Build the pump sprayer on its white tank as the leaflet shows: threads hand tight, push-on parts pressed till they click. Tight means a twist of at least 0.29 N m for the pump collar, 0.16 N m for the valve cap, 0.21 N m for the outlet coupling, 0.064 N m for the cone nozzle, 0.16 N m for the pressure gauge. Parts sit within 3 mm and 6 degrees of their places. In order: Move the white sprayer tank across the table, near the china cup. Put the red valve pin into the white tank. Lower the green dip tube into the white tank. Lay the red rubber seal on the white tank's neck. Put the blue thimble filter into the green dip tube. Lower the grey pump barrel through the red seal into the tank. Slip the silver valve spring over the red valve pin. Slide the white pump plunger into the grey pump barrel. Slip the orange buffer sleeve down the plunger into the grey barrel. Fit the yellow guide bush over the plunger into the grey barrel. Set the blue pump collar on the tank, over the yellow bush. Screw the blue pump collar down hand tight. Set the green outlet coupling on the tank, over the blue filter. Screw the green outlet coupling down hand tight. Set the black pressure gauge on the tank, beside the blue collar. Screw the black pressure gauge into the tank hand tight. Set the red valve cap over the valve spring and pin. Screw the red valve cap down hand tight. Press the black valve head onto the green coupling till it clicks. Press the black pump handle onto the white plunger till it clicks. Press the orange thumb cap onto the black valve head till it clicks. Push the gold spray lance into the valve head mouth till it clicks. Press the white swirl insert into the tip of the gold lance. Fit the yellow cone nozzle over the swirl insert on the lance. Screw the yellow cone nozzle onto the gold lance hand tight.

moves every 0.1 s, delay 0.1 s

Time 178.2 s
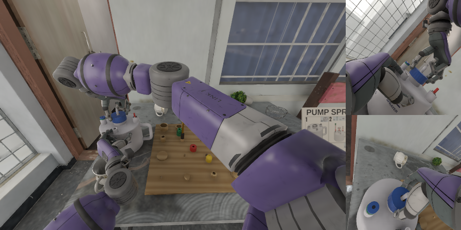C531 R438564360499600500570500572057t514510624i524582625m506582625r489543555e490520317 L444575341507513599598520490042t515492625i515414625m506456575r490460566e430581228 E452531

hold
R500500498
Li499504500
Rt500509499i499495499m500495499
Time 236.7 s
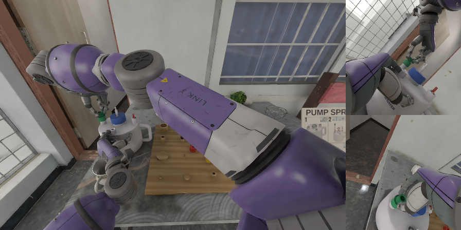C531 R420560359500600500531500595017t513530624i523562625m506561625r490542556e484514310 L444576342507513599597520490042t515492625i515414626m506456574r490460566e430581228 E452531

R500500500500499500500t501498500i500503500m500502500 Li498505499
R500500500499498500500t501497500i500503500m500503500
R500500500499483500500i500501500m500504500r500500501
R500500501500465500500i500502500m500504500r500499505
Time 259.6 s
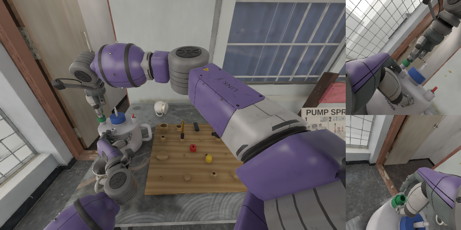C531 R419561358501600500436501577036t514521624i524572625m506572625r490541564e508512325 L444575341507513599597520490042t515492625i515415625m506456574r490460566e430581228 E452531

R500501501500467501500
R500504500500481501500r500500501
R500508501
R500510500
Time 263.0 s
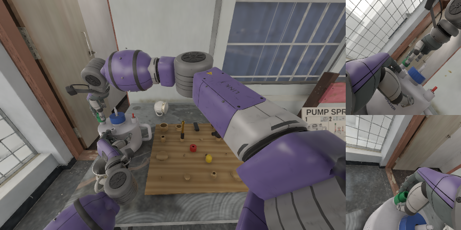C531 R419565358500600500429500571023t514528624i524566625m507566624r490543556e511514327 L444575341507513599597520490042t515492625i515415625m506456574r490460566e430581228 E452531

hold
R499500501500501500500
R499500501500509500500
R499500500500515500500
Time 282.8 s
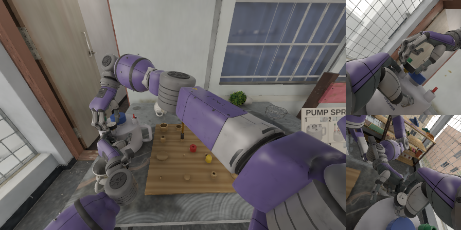C531 R439564342501600500466501406039t515520624i524573625m506574625r490540566e501525325 L445576341507513599597520490042t515492625i515415625m506456574r490460566e430581228 E452531

Rt500504500i500495500m500496500
Rt500499500i500497500m500496500
R499501500t501503500m500499500
R499501500500506500500t501510498i499496499m500497499r500500497
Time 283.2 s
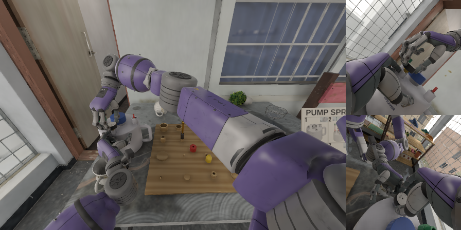C531 R439563342500600499466499406034t515520624i524569626m506570625r490540566e501525325 L445576341507513599597520490042t515492625i515415625m506456574r490460566e430581228 E452531

R499501501501523500500t501513498
R500500501501539500500t501510498r500500497e552501521
R501500501500548500500t502511498i499495499m500497499r500500497
R500500500499552500500t502512497i499493498m500496498
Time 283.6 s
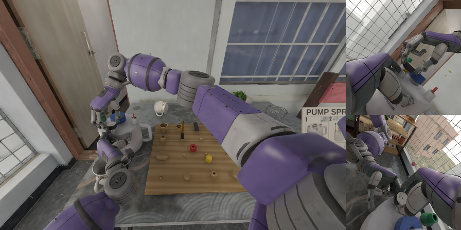C531 R439563342501600501424501434031t514523624i524570625m506570625r490540562e520525332 L445575341507513599597520490042t515492625i515414625m506456574r490460566e430581228 E452531

R500500500499551501500t502514497i499492498m500495498r500500497e546490505 Le500499500
R500500500500548501500t503517496i499491498m500494498r500501497 Li498502500
R500500500500547501500
R500500500500546501500t504519496i499489498m500491498r500501498
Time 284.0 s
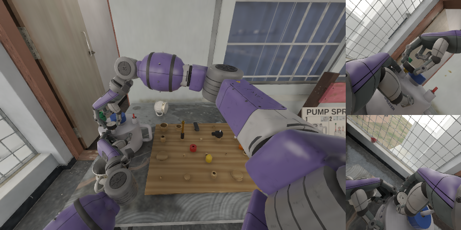C531 R439563342501600500400501494031t514524624i524569625m506570624r490541559e533522333 L445575341507513599597520490042t515492625i515414626m506456574r490460566e430581228 E452531

R500500500500546501500r500501498
R500500500501547500500e491484497
R499500500501538500500t504516496i498490497m500492497r500501499
R499500501501520500500t504512497i498491498m500494498r500501499
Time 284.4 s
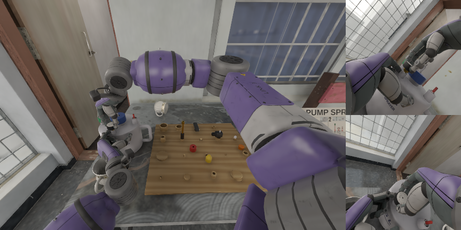C531 R439564342500600499419501558030t514525624i524570626m506570625r490542556e535517332 L444576341507513599598520490042t515492625i515415626m506456574r490460566e430582228 E452531

Rt504510498i499493499m500495499
Rt503508498i499495499m499496499
Rt502506499m500497500
Rt501504499i499497499m500498499
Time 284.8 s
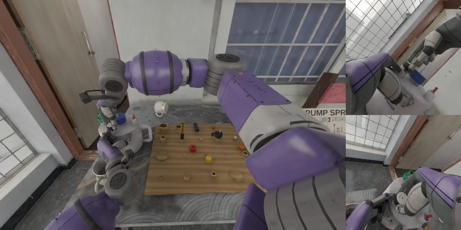C531 R439564342500600500425500567031t515523624i524570626m506570625r490543556e533515332 L444576341507513599597520490042t515492625i515415626m506456574r490460566e430581228 E452531

R500500500t500501500i500499500m501500500
Rt500499500i500501500m500501500
Ri500502500m500502500
Rt500498500i500502500m500502500
Rt500498500i500503500m500503500
R500500501500491500500t500495500i500505500m500505500r500499503 Li498501499
R500501501499472500500m500503500r500498506e512504501
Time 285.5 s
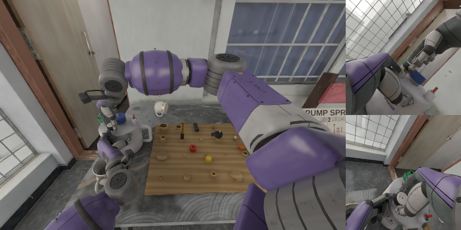C531 R439564342500600500424500565038t514520624i524573626m506573625r490543556e533515332 L444576341507513599597520490042t515492625i515415626m506456574r490460566e430581228 E452531

R500501501499458500500t501497500m500502500r500498508
R500500501500454500500r500499506
R500500501500454501500r500499504
R499500501499453501500 Li497503500
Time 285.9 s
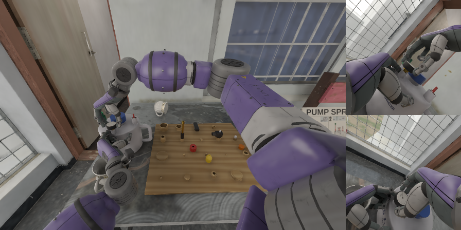C531 R439563341501600500401501511045t515517624i524577626m506576625r490541564e536518333 L445575341507513599597520490042t515492625i515414625m506456574r490460566e430581228 E452531

R499500501500451500500
R499501500500449500500r500500501
R500501500500448500500
R500501500500450500500
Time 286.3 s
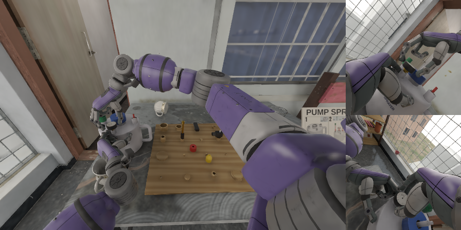C531 R439563342500600500420500440045t515517624i524577626m506576625r490540566e525525333 L445575341507513599597520490042t515492625i515414625m506456574r490460566e430581228 E452531

R499501500500453500500
R499501499500468499500 Li498503501
R500500499501486498500
Li498502500
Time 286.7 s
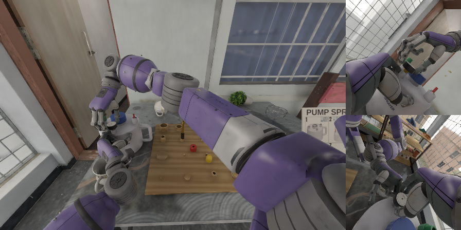C531 R439563341500600499466499406045t515517624i524577626m506576625r490540566e502526325 L445575341507513599597520490042t515492625i515415626m506456574r490460566e430581228 E452531

hold
hold
R500501501500500500500
Rt500503500i500495500m500497500
Rt500505500i500494500m500495500
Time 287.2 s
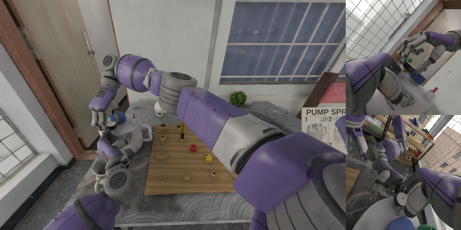C531 R439563342500600500466500406045t515517624i524577626m506576625r490540566e501525325 L445575341507513599597520490042t515492625i515415626m506456574r490460566e430581228 E452531

Rt500505500i500494500m500495500
Rt500504500i500495500m500495500
Rt500504500 Li498502500
Ri500497499m500499499
R499500500500504500500t501510498i499494498m500496498r500500498
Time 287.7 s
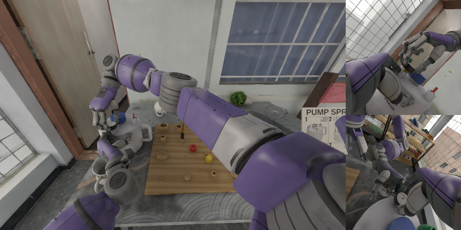C531 R439563342500600500466500406033t515522625i524570626m506570626r490540566e501526325 L445575341507513599597520490042t515492625i515415626m506456574r490460566e430581228 E452531

R499500501500521500500t501518495i499491497m500492497r500500497e532499513
R500500501500538500500t501514497i499493499m500494499r500500497
R501500501500548500500r500500497 Li498502499
R500500501500553501500t502514497i498491498m499493498r500500497e558495512
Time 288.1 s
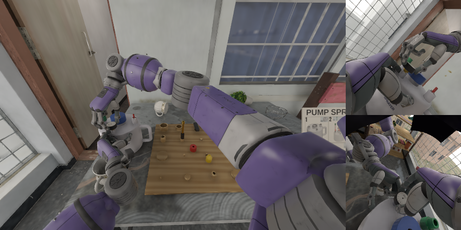C531 R439564342501600500433501426031t514524624i524569625m507570625r490540563e520526332 L444575341507513599597520490042t515492625i515414626m506456574r490460566e430581228 E452531

R500500500500551501500r500500497
R501500500500548501500t502513497i499492498m500494498r500500497
R500500501500547501500t502512497i499493498m500495498r500501497
R500500501500546501500m500495499 Li498502500
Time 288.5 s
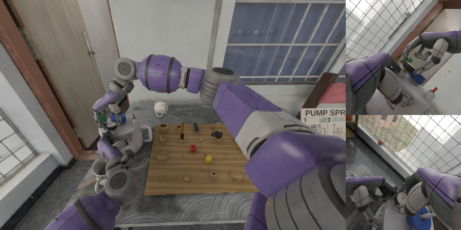C531 R438564342501600500401501484030t514523624i524569625m506569625r490540560e533523333 L444576342508513599597520490042t515492625i515414625m506456574r490460566e430581228 E452531

R500500500500545500500t503511498r500501498e503483497
R500500500500546500500t503513497r500501498
R500499501501540500500t503514497i499492498m500493498
R500499501501522500500i499491498r500501499 Li498502500
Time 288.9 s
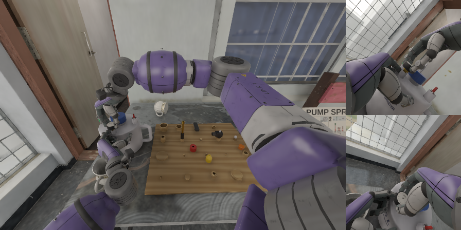C531 R439564341500600499418501557031t514524624i524569625m506570625r490542556e534515332 L445575341507513599597520490042t515492625i515415625m506456574r490460566e430581228 E452531

Rr500501500
R500499501500501500500
hold
Rt501508498i499495499m500496499
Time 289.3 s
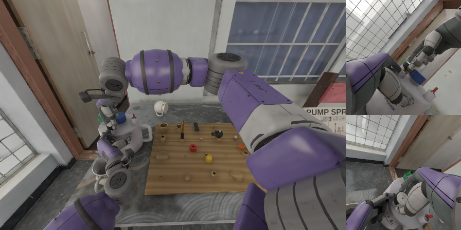C531 R439564342500600500425500566032t515522624i525569626m506570625r490543556e533515332 L445575341507513599597520490042t515492625i515415625m506456574r490460566e430581228 E452531

R500500500t500501500i500499500m500499500
Rt500499500i500501500m500501500
Rt500499500i500502500m500502500
Rt500499500i500502500m500502500
Rt500498500i500503500m500503500
R500500500500493500500t500496500i500505500m500505500r500499503 Li497502501
R500500500500474499500i499504500r500498506e511503501
R500501501500459499500r500498506
